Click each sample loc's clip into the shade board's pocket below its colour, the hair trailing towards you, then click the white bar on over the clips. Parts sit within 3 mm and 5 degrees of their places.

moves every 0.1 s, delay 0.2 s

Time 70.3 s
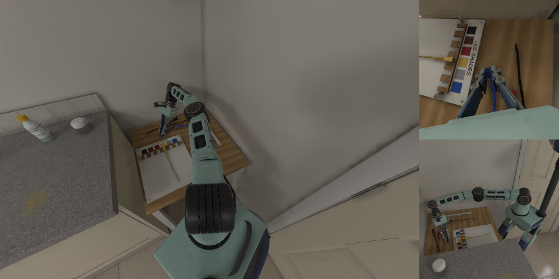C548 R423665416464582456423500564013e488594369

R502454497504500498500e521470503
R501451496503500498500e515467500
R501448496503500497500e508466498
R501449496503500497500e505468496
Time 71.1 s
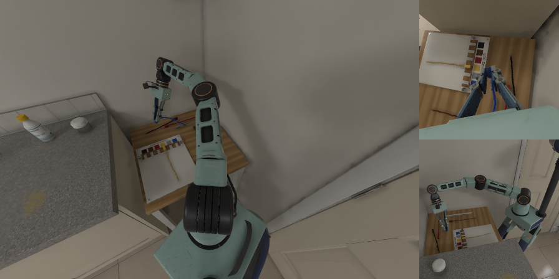C548 R425628413469589466426500567013e502567367

R519478480502530497500
R520491479501532498500e551464472
R521498479500533498500
R520500480499532498500
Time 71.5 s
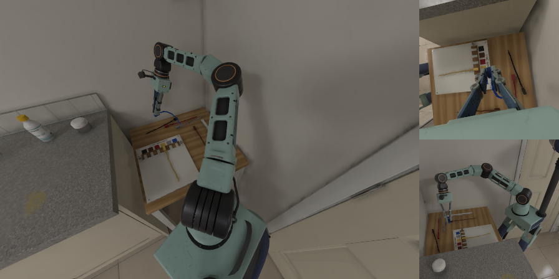C548 R431615406464592483456499590013e524548356

R519501480499532498500
R519501480499532498500
R519501480499532498500e504461459
R519501481499532497500e495461458
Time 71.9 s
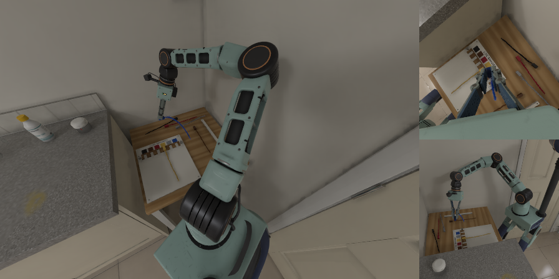C548 R440615397462593501503500600013e534531340

R519501481498533497500
R518501481498533497500
R518501481498532498500
R517504482498532498500
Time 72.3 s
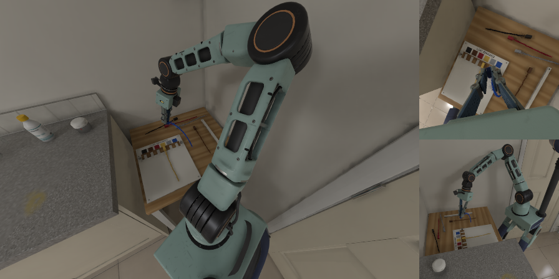C548 R448615389470594517550500587013e529514321

R515516487500530500500
R511528492503526502500
R505534499505517503500
R499532505506507503500e482502513
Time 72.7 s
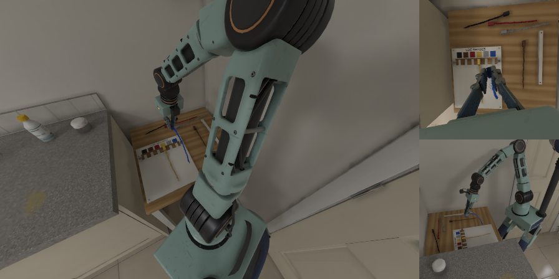C548 R455620382481594528583501556013e514505307

R497531507506502503500e483504518
R497522504504500502500e483503511
R497512502503500501500e486501505
R499507501e490501503
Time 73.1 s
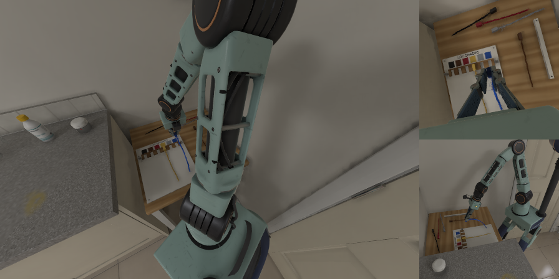C548 R454634383479591537589501546013e506506312

R500506501501500500500
R499507502501500501500
R499507502502500501500
R499506502
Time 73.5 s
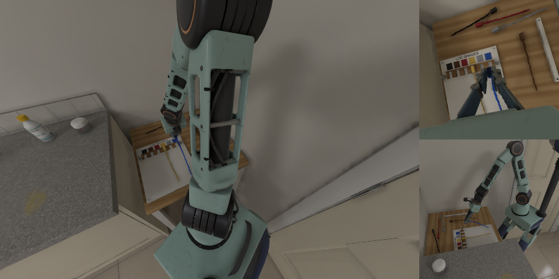C548 R454637384479589539589501546013e502506314

R499508500
R500511499e474502500
R499510500e467501496
R499504502502500501500e466501491
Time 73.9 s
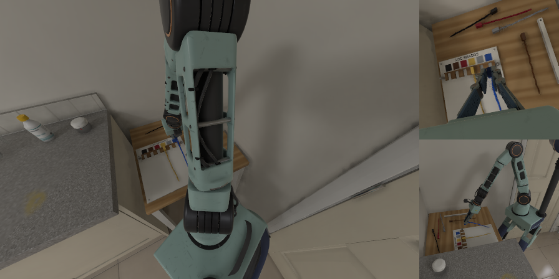C548 R453641384478589540589501546013e494506314

R499502503e471502492
R499504502e479503496
R500506502502501500500e483504500
R500508503e481506502
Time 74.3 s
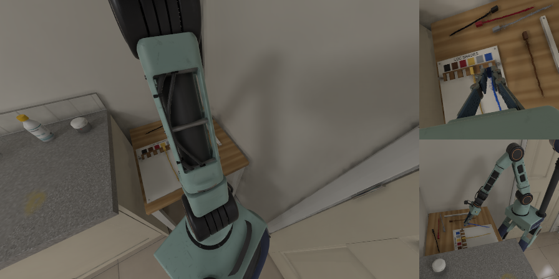C548 R453643385477588542588501547013e482507311

R498518505504500502500e466514508
R496531508506500503500e450526518
R497531510507500503500e450531519
R498526507506500502500e461528516
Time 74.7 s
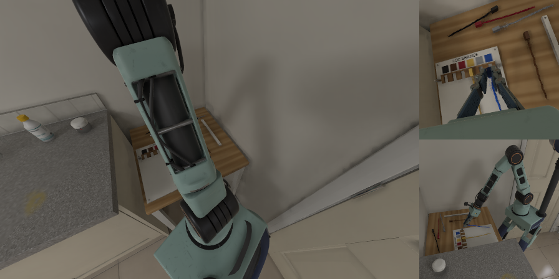C548 R452649386475585545589502546013e468513316

R499516504504500501500
R500507501
hold
hold
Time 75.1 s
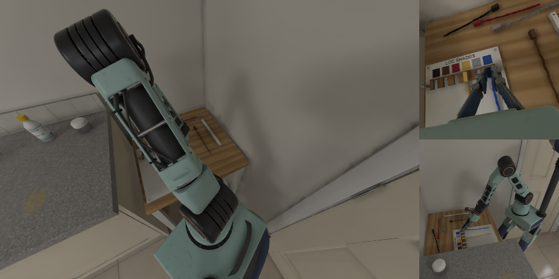C548 R451659389473581551588500547013e457521320

hold
R498503501
R497506502
R497507503
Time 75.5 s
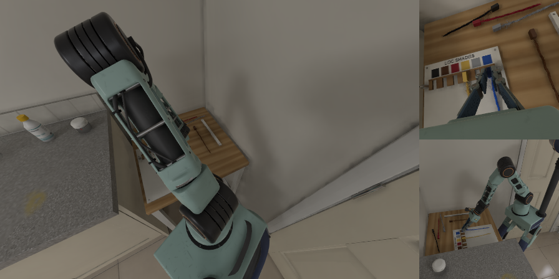C548 R451659389473581551588500547013e457522321

R498506503
R498505503
R499506501
R499508500
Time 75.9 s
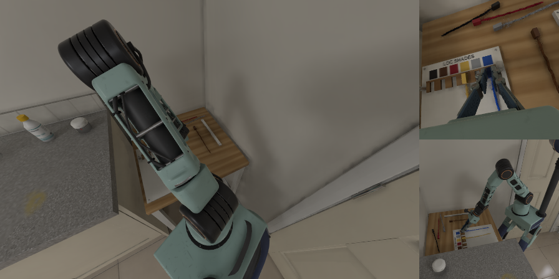C548 R450662391473581551588500547013e455524322

R499511500500500500500
R499511501
hold
hold
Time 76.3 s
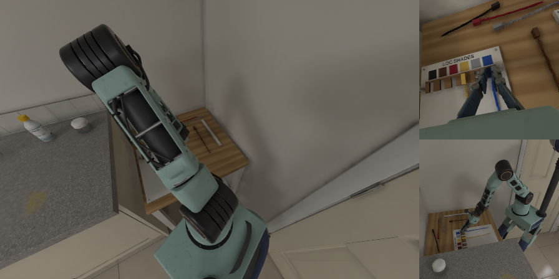C548 R449662391472580552589501546013e453526324

R499506500
R499502500
R499499500
R499498500
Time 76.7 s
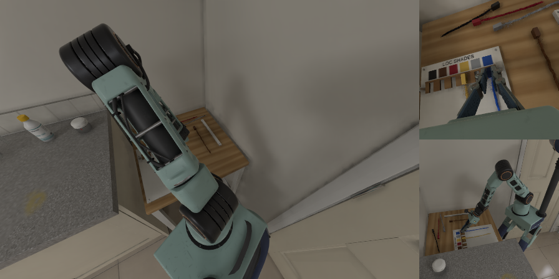C548 R450662391472581552589501546013e454525323

R499497500
hold
hold
R499499500500500501510
R499500500500500501508
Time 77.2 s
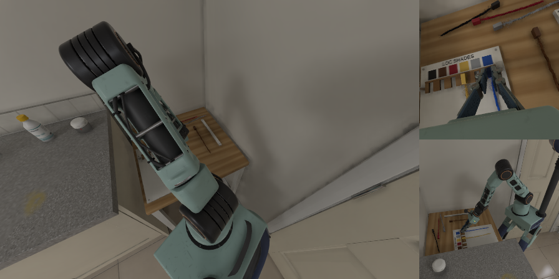C548 R450662391473581551589500546013e455525322

R500501500
hold
hold
hold
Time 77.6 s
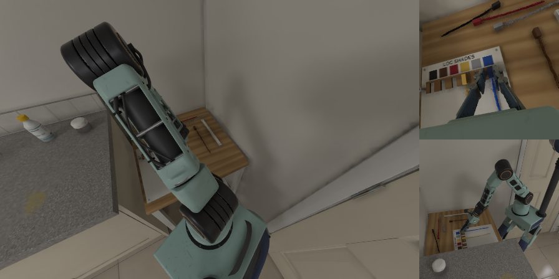C548 R450662391472581551589501547021e455525323

hold
R500500500
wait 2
R502482499500499499500
R503465502500497496500
R507466517500492488500
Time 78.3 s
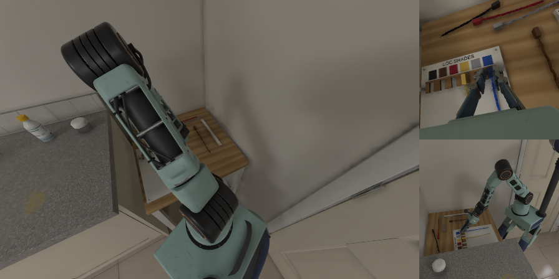C548 R450660390472581551588501547021e457522321

R509478533500487480500
R509489535500487480500
R507495529500489483500
R505498525500491486500
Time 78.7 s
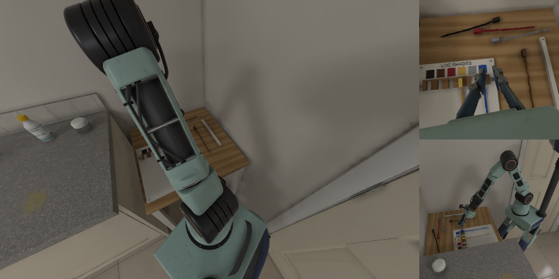C548 R453649401484586548578481560021e470515320

R504498526499490486500
R503498527496487485500e534513531
R502498528493484484500e525518530
R499500525489480484500
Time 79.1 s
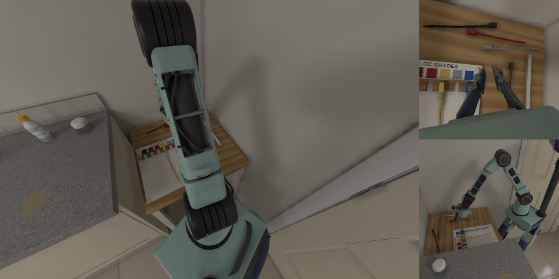C548 R455648413497590544561466571021e485518332

R498500522485476485500
R495499517482474490500
R492499511481473496500
R491500507481473502500
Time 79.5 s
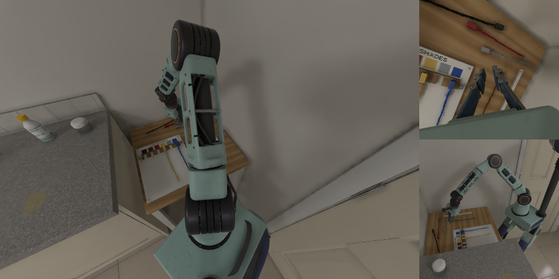C548 R454647422505597525527474593021e494530347

R490500505482472507500
R491500504484473512500
R492501503486474516500
R495501503489475519500
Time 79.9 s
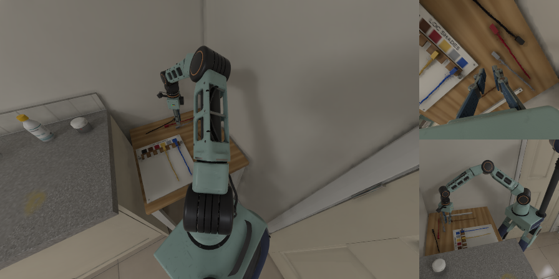C548 R451647425492600498488501599021e503546359

R499502504492475522500
R501504508494478522500
R499508513495482519500
R497512515496485516500
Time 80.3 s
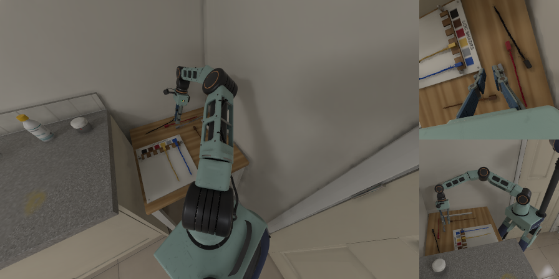C548 R450648427468592477453505588021e510565366

R495513514498491510500
R494512513
R494510510
hold
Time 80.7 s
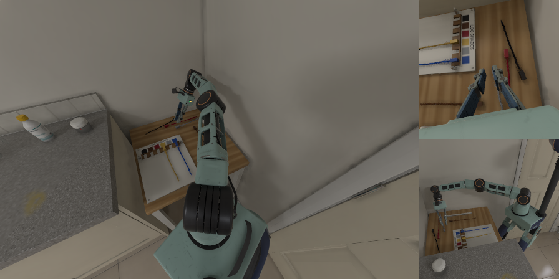C548 R449652433457585468440500580021e497586370

hold
hold
hold
hold
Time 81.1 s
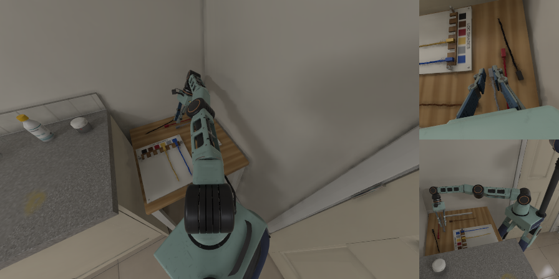C548 R448654434458585469440500580021e491590369

hold
R498513499501500499515
R497525498501500498500
R498526497501500498500
R498520498
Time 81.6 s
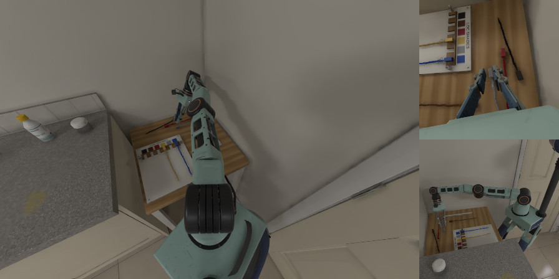C548 R447658434459586469440500580023e494590369

R500511499
R500504500501500500500
hold
hold
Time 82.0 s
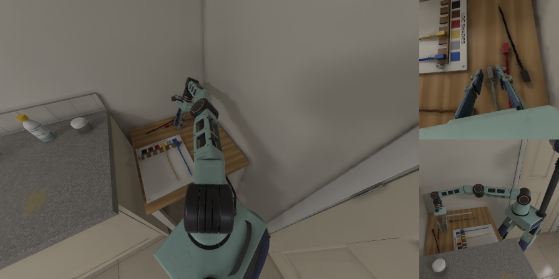C548 R447665433460586470440500580036e496590369

hold
R500500501500500500464
hold
hold
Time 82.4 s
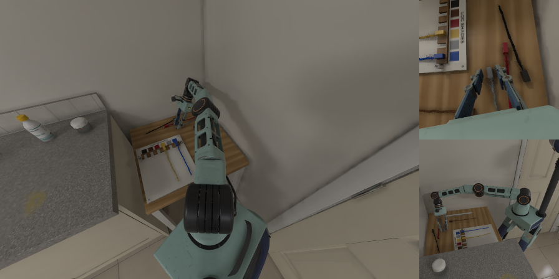C548 R447665433460587471440499580034e496590370

hold
hold
hold
hold
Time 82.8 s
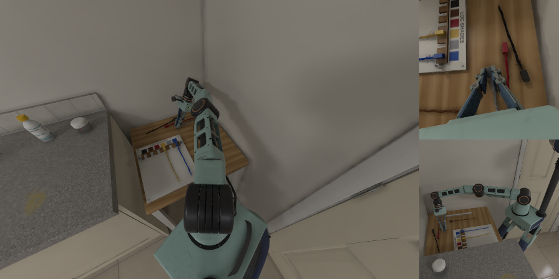C548 R447665433460587470440500580013e496590370

hold
R500484498501500498500
R500466496502500497500
R502453495503500497500
R501451494502500497500e516461493
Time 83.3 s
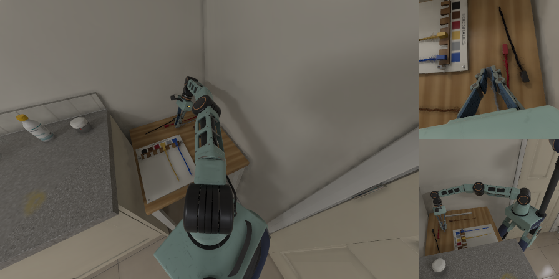C548 R447658432462588472440500580013e500582369

R501448494502500497500
R501449493502501496500
R501450490502503496500
R501451486502507496500
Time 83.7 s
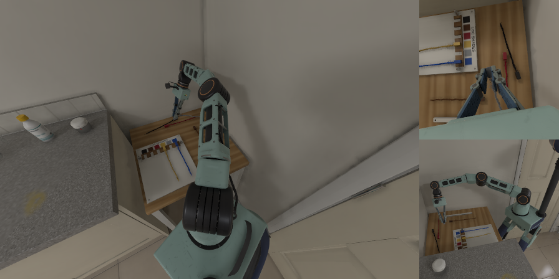C548 R447636430467591476441499581013e505564366

R501455478502516496500
R502464470502524495500e529442465
R502478464501529496500
R501490464500531497500
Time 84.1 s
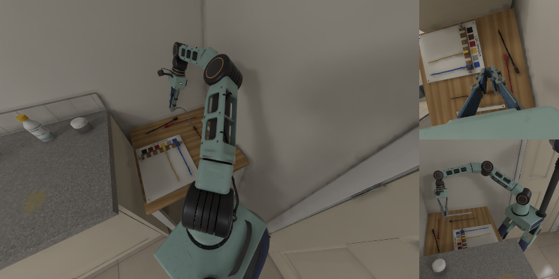C548 R448617421469594487461499592013e514542355

R501498463499533497500
R502501464499532497500
R501502465499532498500
R501501465498533498500
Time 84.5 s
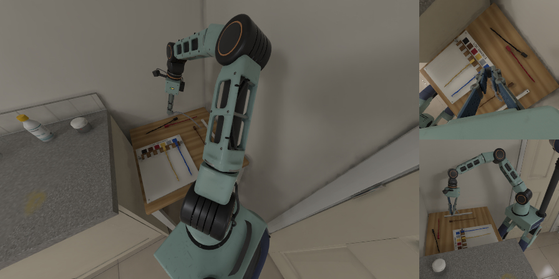C548 R448615405470595503507499600013e518521335

R501500465498533497500
R500501465498533497500
R500501465498532497500
R500503467498531498500
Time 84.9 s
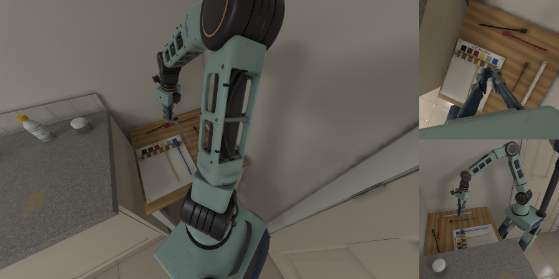C548 R448615390477596515554500584013e508507316

R498515471499531500500
R496528479502527502500
R495541492505518503500
R495545503508508504500
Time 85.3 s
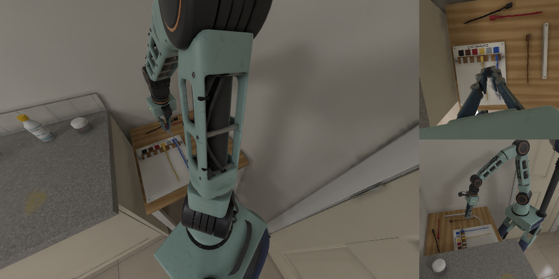C548 R447622378485596523585501553013e500503304

R495538507507502504500
R496527506505500504500e489507517
R497523505505500503500e484507514
R497523506505500502500e473506509
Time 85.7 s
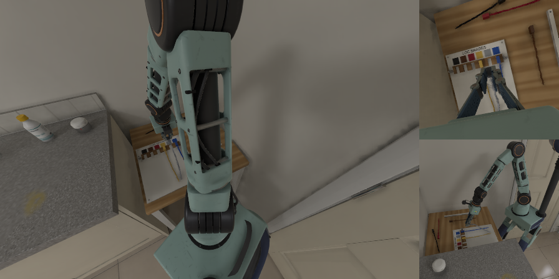C548 R445638380482593533588501547013e494506313

R497522504504500502500e462507502
R497519504503500502500
R498516504503501501500
R499516505504501501500
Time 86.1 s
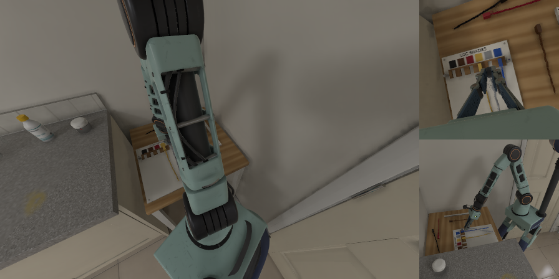C548 R444647381478590538588502547013e481509315

R498516505504500501500
R498517506504500501500
R498520506504500502500
R499516504504500501500
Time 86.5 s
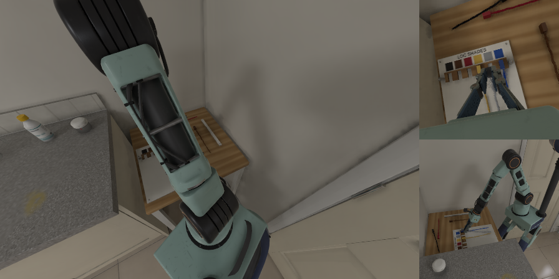C548 R443655383476588542588501547013e465515315

R500507502
hold
hold
hold
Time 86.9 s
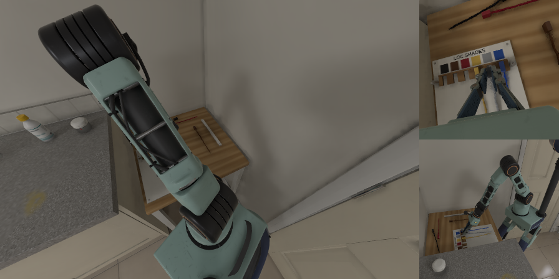C548 R442659384476586545588500547013e458519316

R499504503
R497507505
R497507505500501501500
R499505504
R499504503
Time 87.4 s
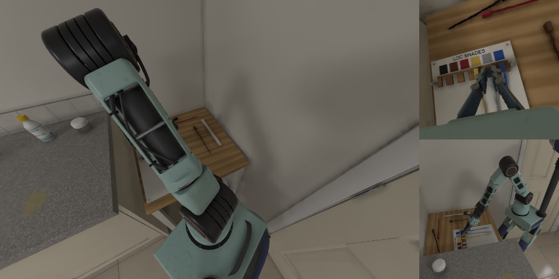C548 R441661386475586545588501547013e456521318

R499506501
R499508501
R500511501
R499511501
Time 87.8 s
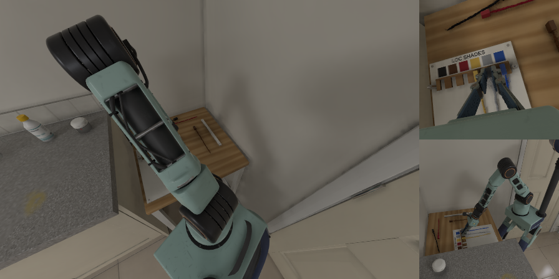C548 R441662387475585546589501546013e454522319

R499511501
hold
hold
R499506501
R499502501
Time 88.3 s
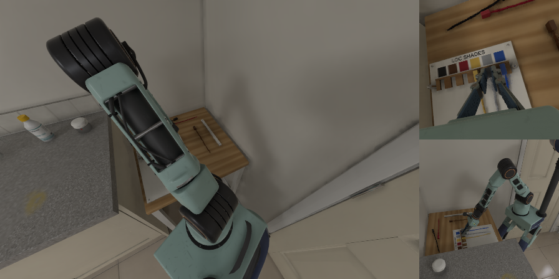C548 R441662387475585546589501546013e454523320

R499500501
R499498501
hold
hold
